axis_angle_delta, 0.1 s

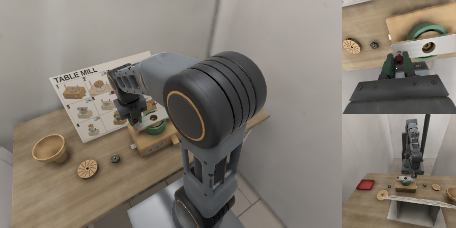R 412 48 174, 0 0 -100, 1 -100 0, 21. Base. Camera 7 127 662, 56 -33 -76, -51 -86 0

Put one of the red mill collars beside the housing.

position: 0.3 0.6 2.3; gripper: 0.0
base: 0.0 0.0 0.0
